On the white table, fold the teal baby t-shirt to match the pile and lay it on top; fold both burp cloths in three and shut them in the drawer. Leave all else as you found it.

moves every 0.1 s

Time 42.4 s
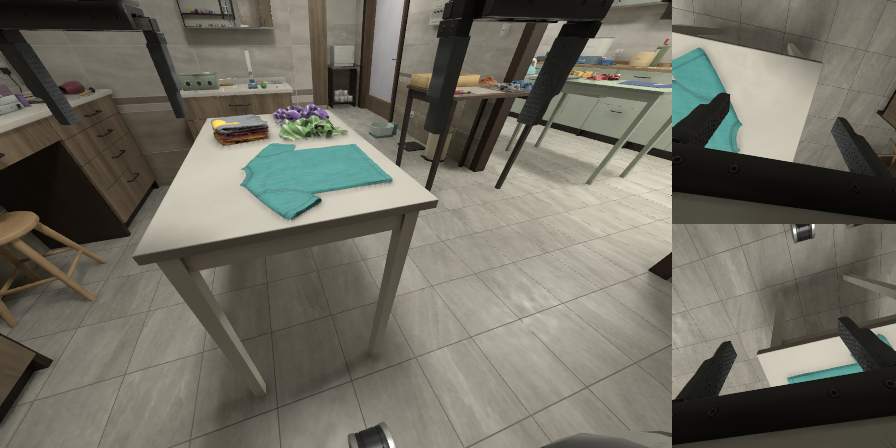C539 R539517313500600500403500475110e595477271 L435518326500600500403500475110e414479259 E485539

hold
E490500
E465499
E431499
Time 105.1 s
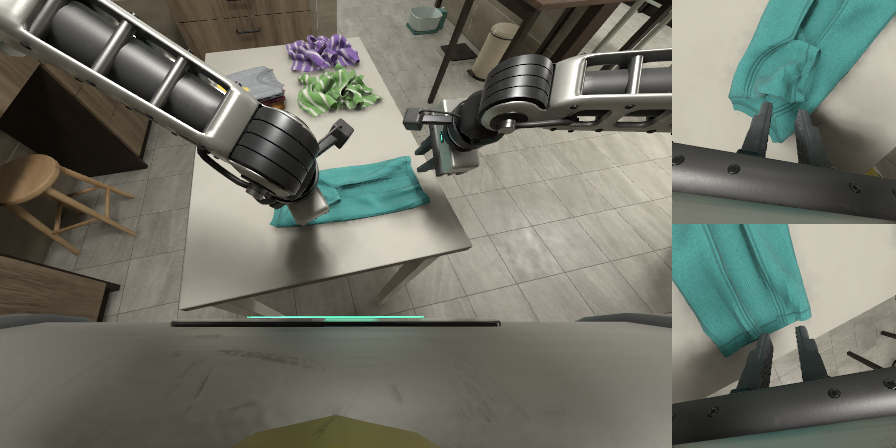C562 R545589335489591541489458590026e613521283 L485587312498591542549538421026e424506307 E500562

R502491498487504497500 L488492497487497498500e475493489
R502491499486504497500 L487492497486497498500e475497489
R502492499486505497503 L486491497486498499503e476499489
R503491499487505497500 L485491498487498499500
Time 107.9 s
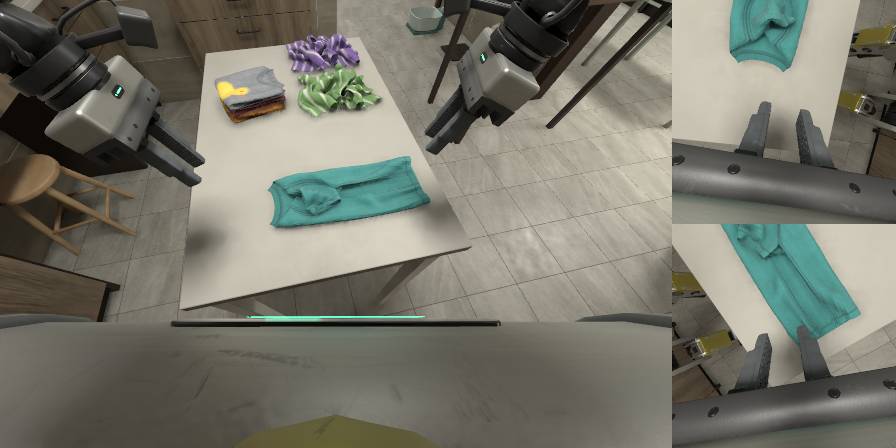C562 R537564321466594500517506598029e615514279 L449564307534594500516494401029e374517262 E500562

B496500492
B489500478
L501500499 B481501462
R501499498 B474501449
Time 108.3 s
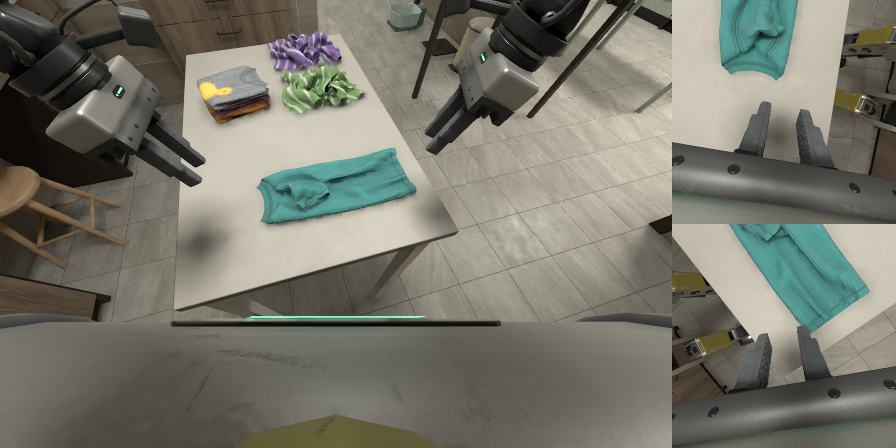C562 R538564321466594500517506598029e614514283 L449564307534594500516494401029e373517260 E500562

B469501440
R501500499 L501500500 B466502433
B465503431
B466502432
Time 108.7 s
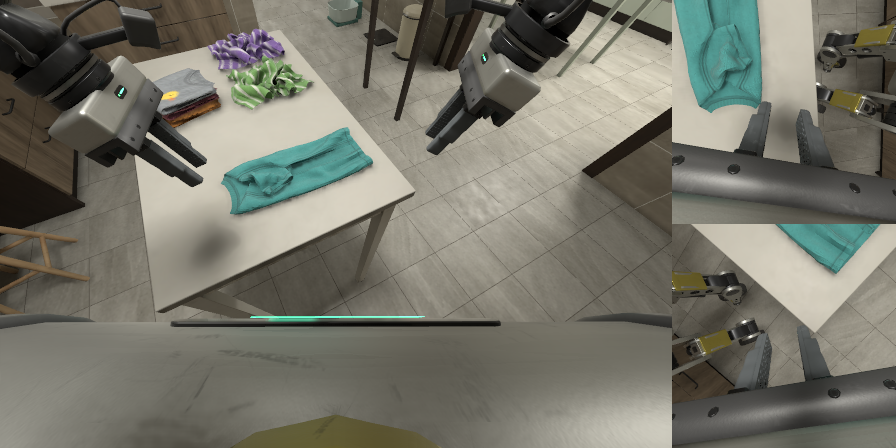C562 R538564321466594500517506598029e614514284 L449565307534594500516494401029e373517261 E500562

B469502438
B474502447
L499500500 B480501459
B487500473
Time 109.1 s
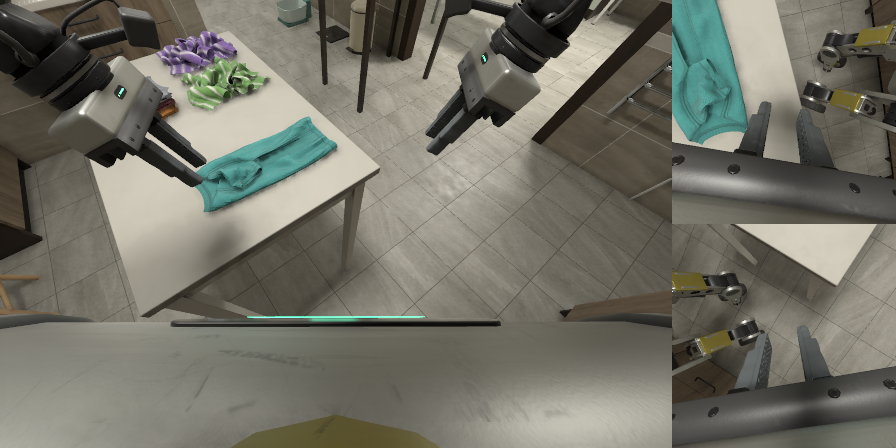C562 R538564321466594500517506598029e615514279 L449564307534594500516494401029e374517262 E500562

R499500501 B495500488
L499500500 B500500494
B501500489
L500500500 B500500478
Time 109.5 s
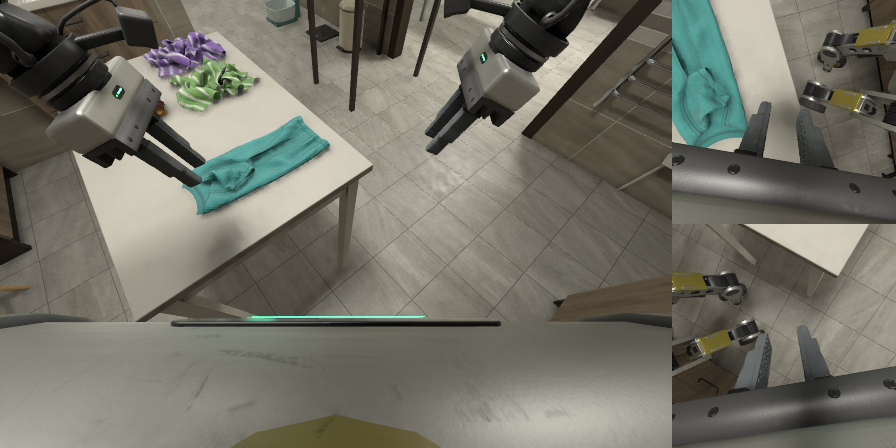C562 R538564321466594500517506598029e615514279 L449564306534594500516494401029e374517261 E500562

B500500467
B500500458
L501500501 B500500450
R501500500 B499500443
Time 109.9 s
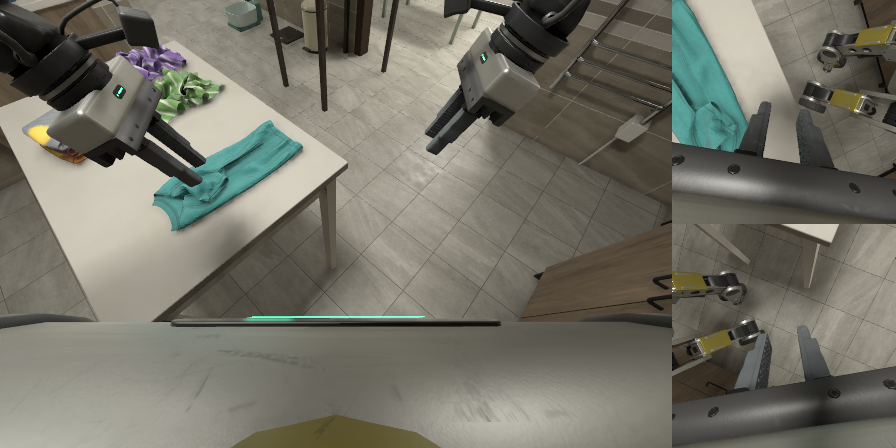C562 R538564321466594500517506598029e614514282 L449564307534594500516494401029e373517259 E500562

B499500437
L500500500 B500500431
B500500427
B500500424
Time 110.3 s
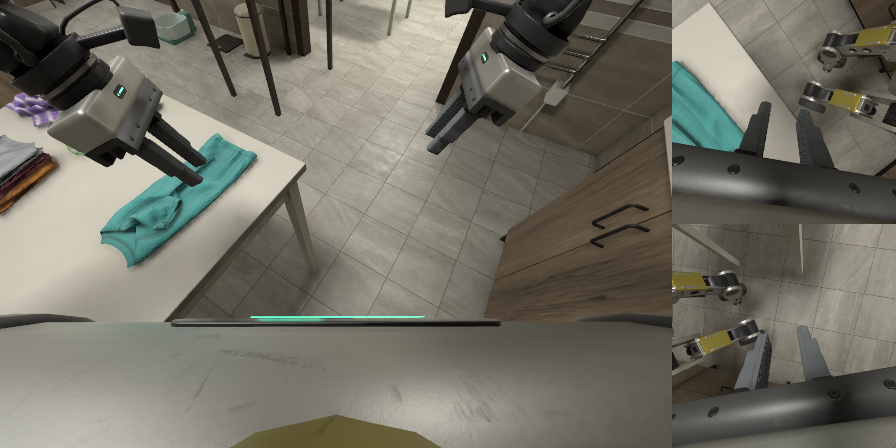C562 R538564321466594500517506598029e614514282 L449564307534594500516494401029e373517258 E500562

B500500422
R500500499 B500500422
B500500422
B500500424
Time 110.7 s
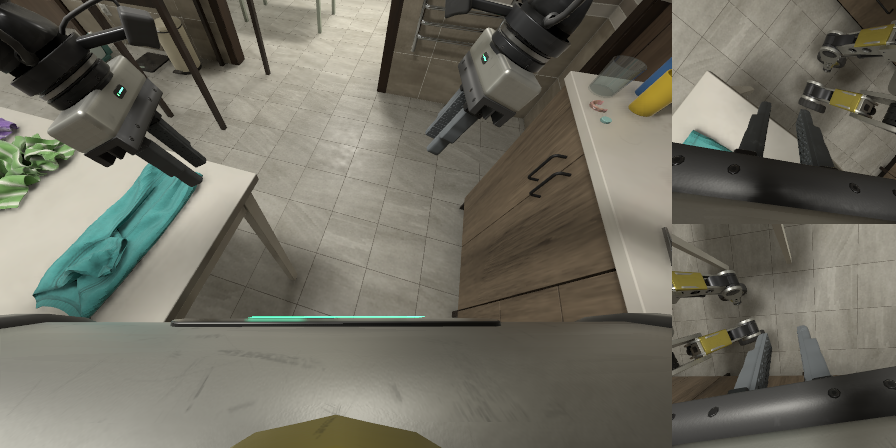C562 R538564321466594500517506598029e614514283 L449564307534594500516494401029e373517258 E500562

B500500427
B500500432
B500500437
B500500444
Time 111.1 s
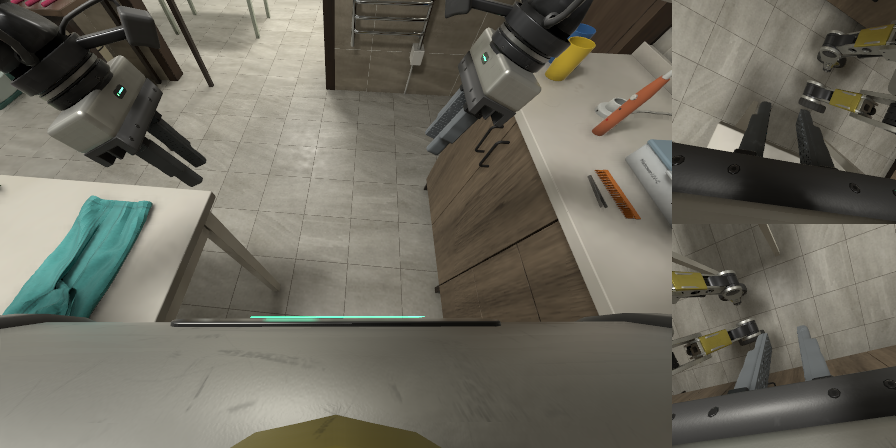C562 R538564321466594500517506598029e614514282 L449564307534594500516494401029e373517259 E500562

B500500451
B500500460
B500500468
R499500501 B500500478
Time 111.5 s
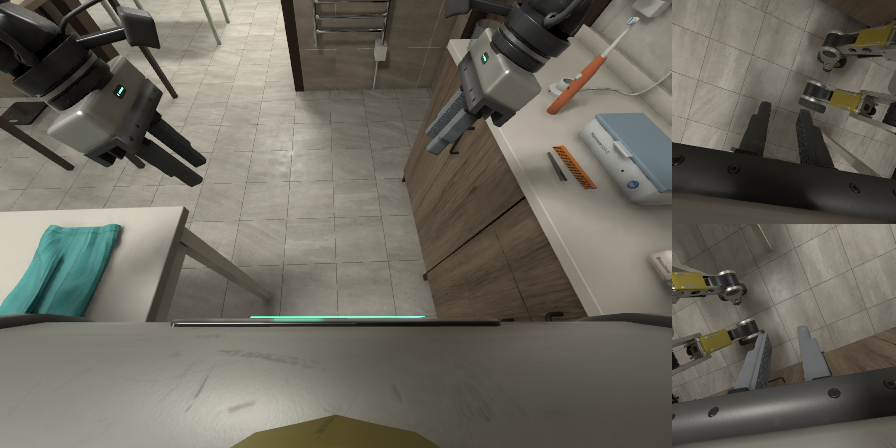C562 R538564321466594500517506598029e615514280 L449564307534594500516494401029e373517261 E500562

L499500500 B500500487
L499500499 B502500496
R499500500 B507500500
B516500501
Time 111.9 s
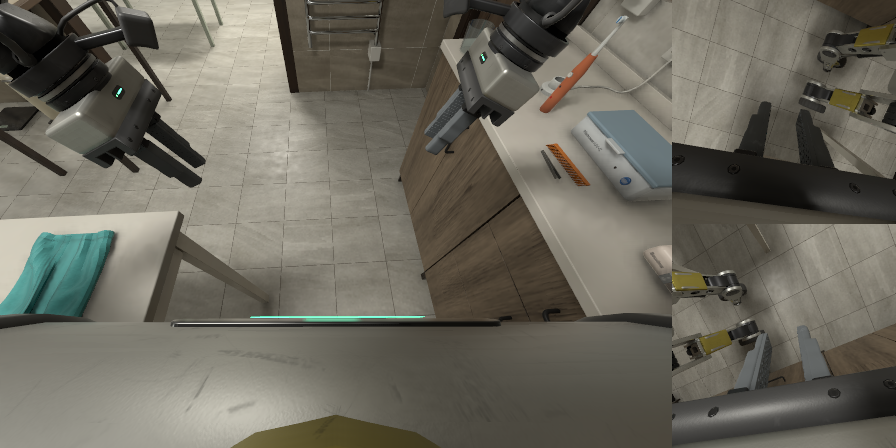C562 R537564321466594500517506598029e615514279 L449564307534594500516494401029e374517261 E500562

B527500500
L500501502 B537500499
B544500499
B551500499
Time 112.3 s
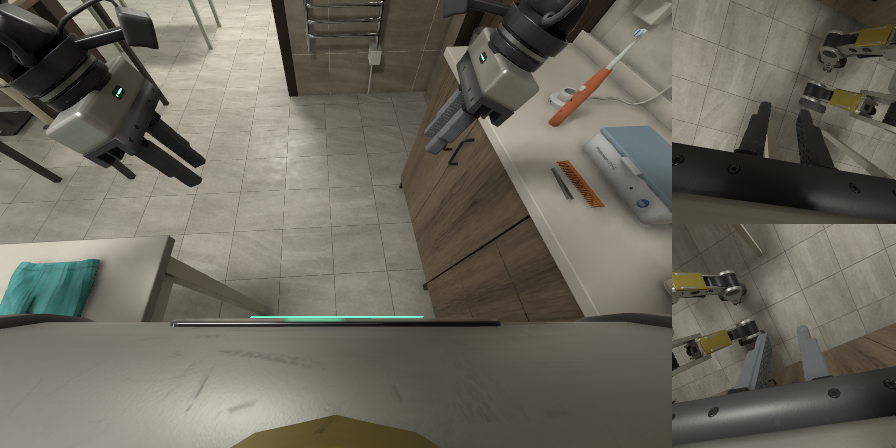C562 R537564321466594500517506598029e615514280 L449564307534594500516494401029e374517262 E500562

B557500499
B561500499
B564500499
B566500499
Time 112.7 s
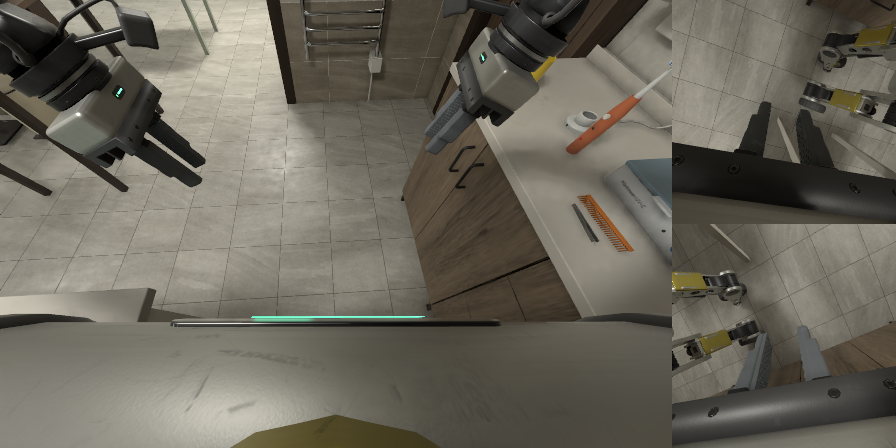C562 R537564321466594500517506598029e615514276 L449564307534594500516494401029e374517258 E500562

B567500500
B566500500
B563500499
B559500499
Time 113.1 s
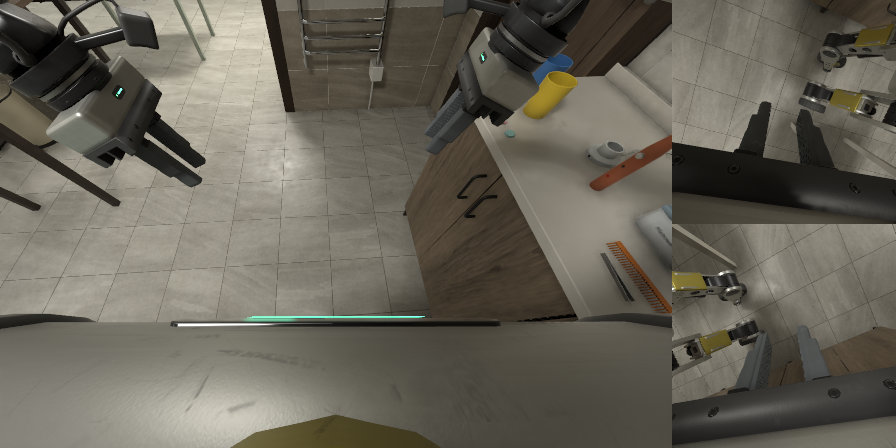C562 R537564321466594500517506598029e615514276 L449564307534594500516494401029e374517258 E500562

B553500499
B547500499
B540500500
B531500500
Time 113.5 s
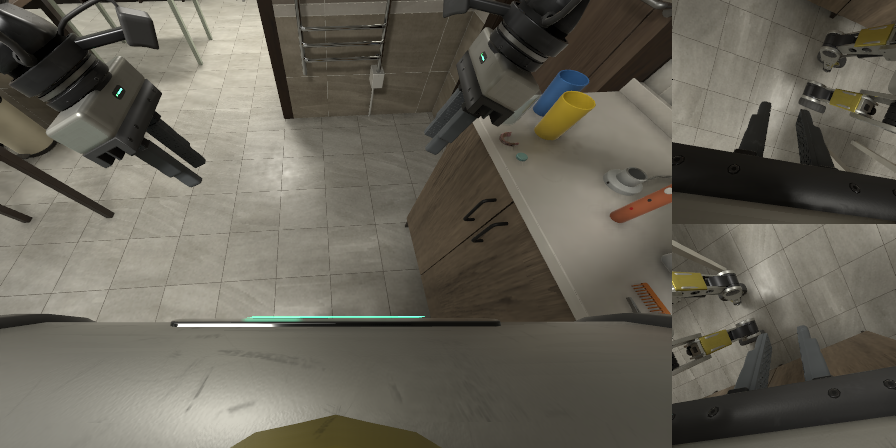C562 R537564321466594500517507598029e615514277 L449565306534594500516494401029e374517260 E500562

B522500500
B512500500
B504500501
B503500505
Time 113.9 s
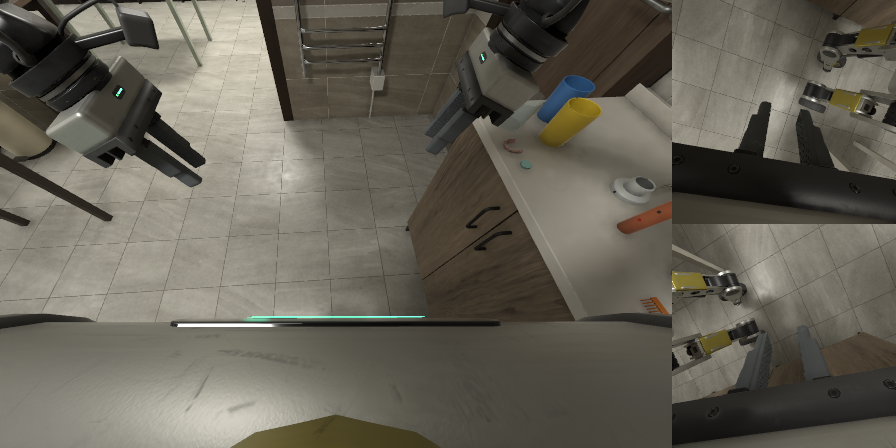C562 R537564321466594500517507598029e615514279 L449565307534594500516494401029e374517261 E500562

B508500511
B515500518
B521500525
B525501531
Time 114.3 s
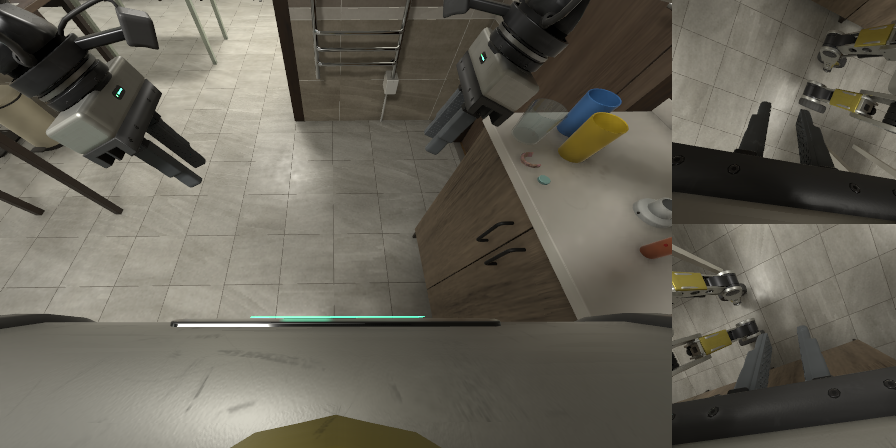C562 R537564321466594500517506598029e615514277 L449564307534594500516494401029e374517262 E500562

L499500500 B530501537
B534501543
B539502549
B543502555
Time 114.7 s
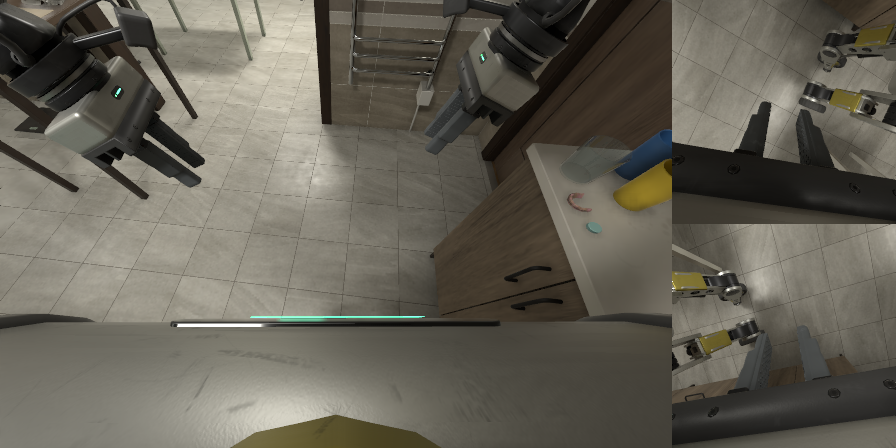C562 R537564321466594500517506598029e616514275 L449564307534594500516494401029e374517262 E500562

R499500501 B546503559
B549503563
R499500500 B553503568
Re500496499 B556503572
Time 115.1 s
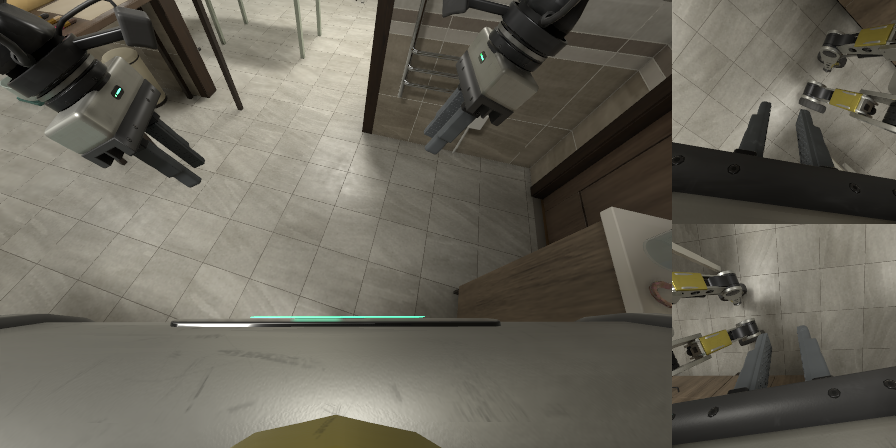C562 R537564321466594500517506598029e615514280 L449564307534594500516494401029e373517262 E500562

B558504574
L499500500 B560505577
R499500500 B562505580
B563505581
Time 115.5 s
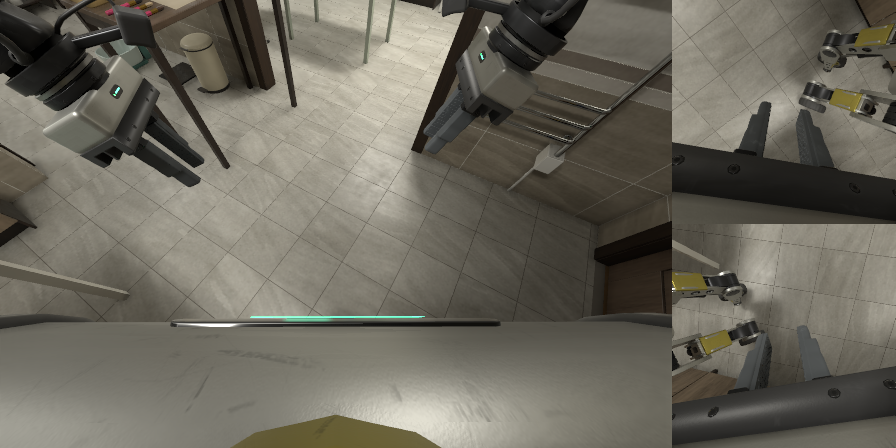C562 R537564321466594500517506598029e616513272 L449564306534594500516494401029e375517262 E500562

B564505582
B565505582
B565505582
B564505582
